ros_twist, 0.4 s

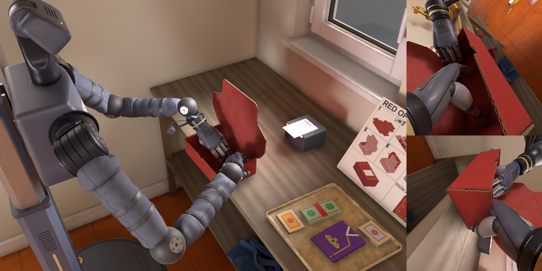R 584 -144 788, 71 4 -71, -5 100 1, 4, tips 8 41 123, 21 59 123, 4 60 124, -12 61 121, -27 63 109. L 542 7 774, 30 2 -95, -13 99 -2, 96, tips 14 13 121, 22 -106 124, 4 -106 125, -12 -107 122, -28 -104 102. Base. Camera 25 -1022 1808, 32 71 -63, 89 -45 -5

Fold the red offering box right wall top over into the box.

right_twist: {linear: {x: -0.027, y: -0.012, z: 0.018}, angular: {x: -0.02, y: 0.00, z: -0.13}}
right_gripper: {position: 0.000}
right_thumb: {thumb_x: 0.000, thumb_y: 0.003, thumb_z: 0.000}
right_index: {index_x: 0.000, index_y: 0.000, index_z: 0.000}
right_middle: {middle_x: 0.000, middle_y: 0.000, middle_z: 0.000}
right_ring: {ring_x: 0.000, ring_y: 0.000, ring_z: 0.000}
right_little: {little_x: 0.000, little_y: 0.000, little_z: 0.000}
left_twist: {linear: {x: -0.003, y: -0.005, z: 0.032}, angular: {x: -0.01, y: 0.00, z: -0.15}}
left_gripper: {position: 0.082}
left_thumb: {thumb_x: 0.000, thumb_y: 0.000, thumb_z: 0.000}
left_index: {index_x: -0.003, index_y: -0.002, index_z: 0.000}
left_middle: {middle_x: 0.000, middle_y: 0.000, middle_z: 0.000}
left_ring: {ring_x: 0.000, ring_y: 0.000, ring_z: 0.000}
left_little: {little_x: 0.000, little_y: 0.000, little_z: 0.000}
cmd_vel: {linear: {x: 0.001, y: 0.000}, angular: {z: 0.002}}
